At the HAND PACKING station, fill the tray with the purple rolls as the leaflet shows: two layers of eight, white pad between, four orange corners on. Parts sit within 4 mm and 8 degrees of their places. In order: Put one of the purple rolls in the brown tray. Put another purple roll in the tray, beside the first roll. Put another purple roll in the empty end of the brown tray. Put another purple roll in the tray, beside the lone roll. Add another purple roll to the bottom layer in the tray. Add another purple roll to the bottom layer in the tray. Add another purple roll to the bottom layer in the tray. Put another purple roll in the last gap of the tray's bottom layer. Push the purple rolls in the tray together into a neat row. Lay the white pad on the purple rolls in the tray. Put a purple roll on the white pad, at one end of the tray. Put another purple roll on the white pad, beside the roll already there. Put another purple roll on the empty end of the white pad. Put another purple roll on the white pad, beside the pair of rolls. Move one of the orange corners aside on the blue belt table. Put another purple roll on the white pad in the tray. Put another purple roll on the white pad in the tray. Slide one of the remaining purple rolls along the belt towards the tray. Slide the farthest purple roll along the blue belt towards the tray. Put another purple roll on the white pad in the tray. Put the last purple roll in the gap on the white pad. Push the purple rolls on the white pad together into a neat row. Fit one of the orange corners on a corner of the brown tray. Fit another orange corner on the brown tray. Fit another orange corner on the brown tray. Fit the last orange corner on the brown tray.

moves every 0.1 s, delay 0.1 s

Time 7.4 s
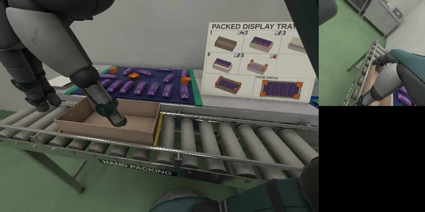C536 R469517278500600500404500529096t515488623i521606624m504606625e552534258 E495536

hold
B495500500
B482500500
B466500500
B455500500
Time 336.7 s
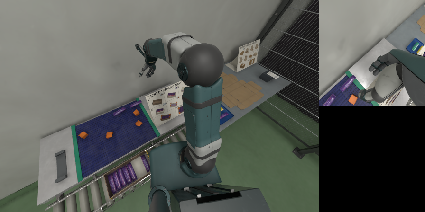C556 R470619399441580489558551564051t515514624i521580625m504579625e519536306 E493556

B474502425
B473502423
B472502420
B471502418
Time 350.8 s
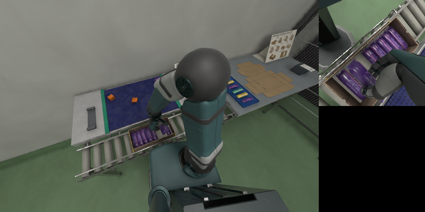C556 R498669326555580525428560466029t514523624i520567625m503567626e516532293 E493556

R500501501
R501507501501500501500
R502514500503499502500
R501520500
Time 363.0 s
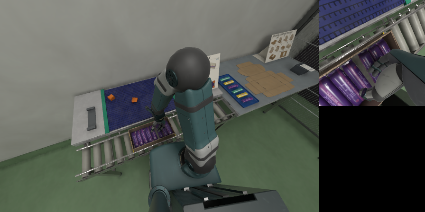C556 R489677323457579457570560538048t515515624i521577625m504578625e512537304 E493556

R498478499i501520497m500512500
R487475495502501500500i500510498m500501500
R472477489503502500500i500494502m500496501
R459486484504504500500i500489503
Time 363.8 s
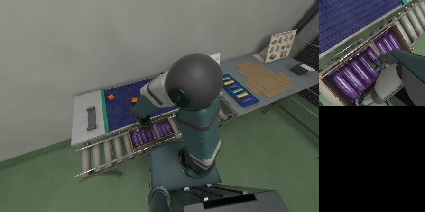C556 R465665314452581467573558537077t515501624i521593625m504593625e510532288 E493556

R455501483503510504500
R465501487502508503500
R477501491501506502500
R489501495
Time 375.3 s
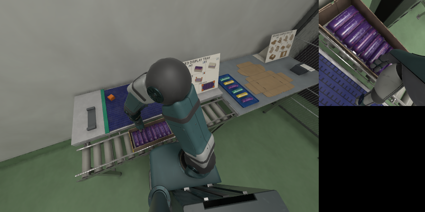C556 R460671336478580556529560426076t515501624i521593625m504593625e499539297 E493556

R501510498
R502503496
hold
hold
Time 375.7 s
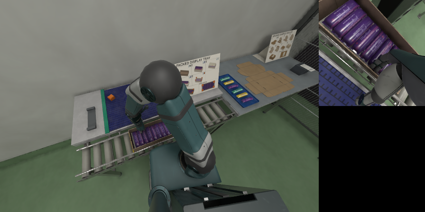C556 R461676336478580556529560426076t515501624i521592625m504593625e496541299 E493556

hold
R500498500t500513500i500487500m500488500
R500495499
R502491497500499500500t500512500i500487500m500488500
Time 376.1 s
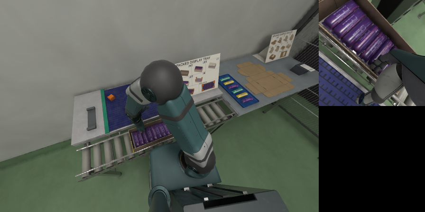C556 R461675336478580556529560426064t515507624i521586625m504587625e497541298 E493556

R503487494t500511500i500500501m500488500
R504481492500499500500t500510500i500503500m500488500
R505476492500501500500t500509500i500504500m500488500
R509478503500516501500t500509500m500490500
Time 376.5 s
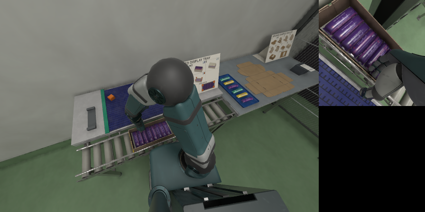C556 R462668333477580556530560426042t515520624i521583626m504572625e501537294 E493556

R513483517501532501500t500509500m500495500
R514491530501542502500t500503500m500496500
R514497536501546503500t500503500
R513500538501547503500t500501499i500497500m500499500
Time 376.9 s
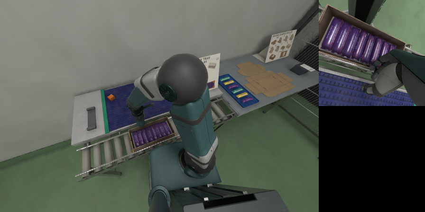C556 R469662342505579561489562422030t515528624i521583625m504564625e507534294 E493556

R513500538501547503500t501507498i500494500m500498499
R514500539501547503500t500501500i500490500m500500501
R515500540501547504500t500500501i500488500m500500501
R516500540501547504500i500488500m500501500
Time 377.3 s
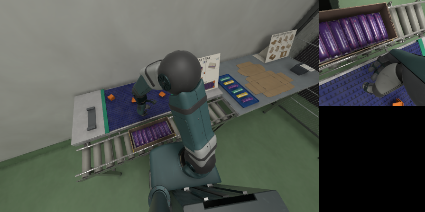C556 R476662358541579545438560450023t515532624i521576626m504563625e507538303 E493556

R517500541501547504500i500499500m500499499
R517500541501547505500t501508498i500497499m500497499
R518499541501547505500t500501499m500499500
R519499542501547505500t500506498i500493499m500499500
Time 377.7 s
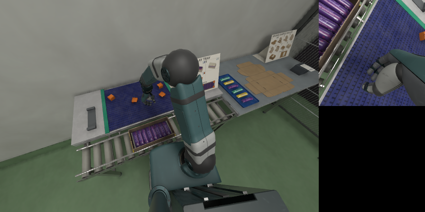C556 R484662374556582508417556505017t516534624i521569625m504562625e509543313 E493556

R520500542501547506500t501508498i500491499m500498499
R521500542501547506500t501511497i500491499m500497499
R522499541501547506500t501508498
R522500541502546507500t499490502i500503501m500503501
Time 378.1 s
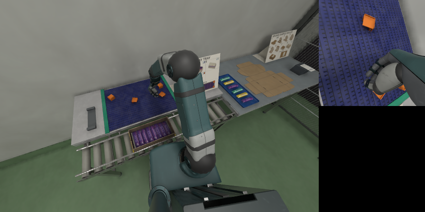C556 R492662391541587472437549560002t516542621i521559624m504560624e514549323 E493556

R523500541502546507500t499487503
R523500539502545507500
R521501535502541507500
R514507524502528505500
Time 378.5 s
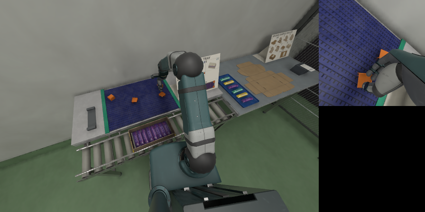C556 R500662408505590457486544589016t515531624i521563625m504563625e520555332 E493556

R508512513501514503500
R503509505501505501500
R501503501
R500500499500500500500
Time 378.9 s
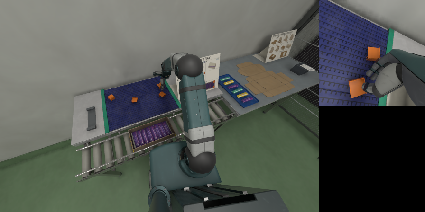C556 R503666413493590458503543590017t515530624i521563625m504563625e523559335 E493556

hold
hold
R500512500500496499500
R499522500500494499500
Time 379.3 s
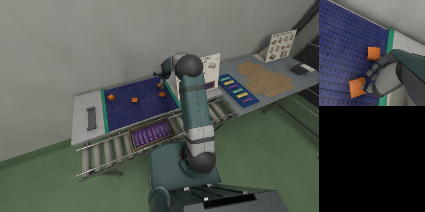C556 R503666413494590458502543590018t515530624i521563625m504563625e523559336 E493556

R499524501500496499500
R500519500
R500510500501500500500
hold
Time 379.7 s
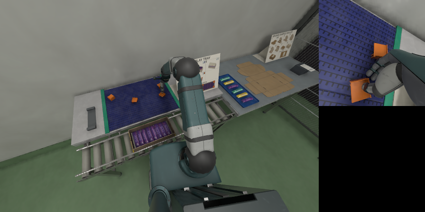C556 R503676413497590457498543590018t515530624i521563625m504563625e522564339 E493556

hold
hold
Rt500504500i500496500m500495500
hold
Rm500495500
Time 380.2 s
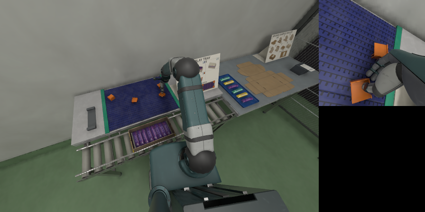C556 R503676413497590458498542591015t515531624i521561625m504561625e522564339 E493556

Rt500504500i500496500m500495500
Rt500504500i500496500m500495500
Ri500496500m500495500
Rt500506500i500501500m500495500
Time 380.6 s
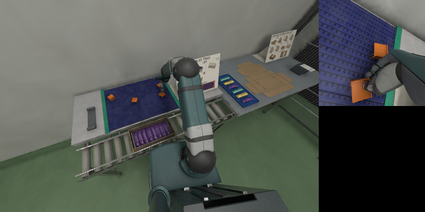C556 R503676413497590458498542591008t515533625i521557625m504554625e522564339 E493556

Rt500506500i500501500
Rt500507499
Rt500509499
Rt500507498i500497499m500498499
Rt500511496i499495498m500497498
Rt501514495i499493498m500496498
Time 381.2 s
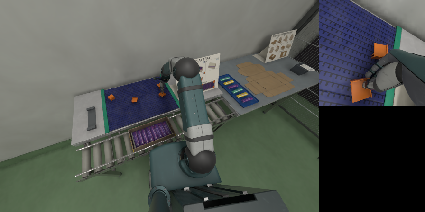C556 R503675413497590458498542591003t515536625i521557625m504551625e522564339 E493556

hold
hold
Rm501496498
Ri500495498
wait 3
R500502499
R500501499
R500500499
R500498499
R500490499t500509497
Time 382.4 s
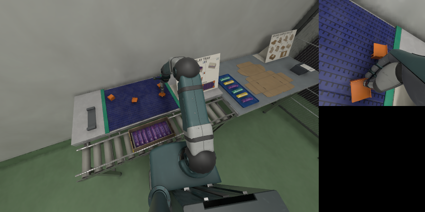C556 R503675413497590458498542591000t516539624i521556625m505550625e522564339 E493556

R500479499t499506498i499497499
R502474490499502500500
R505474473498505501500
R508480456498509501500
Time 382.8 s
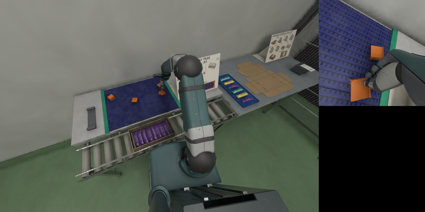C556 R503668411496590457499543590000t516540624i521556625m505550625e522559335 E493556

R510489446497511501500
R511494441496512501500t499507497i500495498
R512496440496512501500t499508497i500494498
R512496440496512501500t499509497
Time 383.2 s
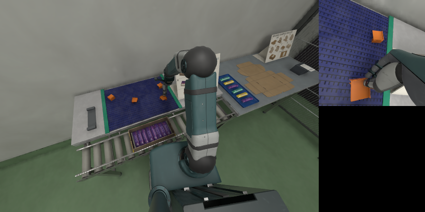C556 R507662389487589455512546588000t516540624i521556625m505550625e525544321 E493556

R511497439496512501500m500496498
R511498442496512501500
R510500445496511501500
R508506458496508500500
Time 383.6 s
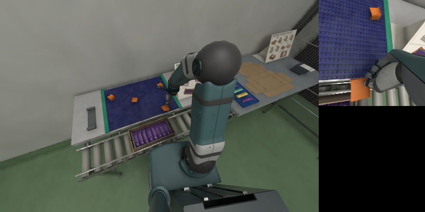C556 R511660363477586455527550582000t516540624i521555625m504550625e529534305 E493556

R504516481
R501517496499501500500t499507498i500496499
R500509501499500500500t499505498i500497499
hold
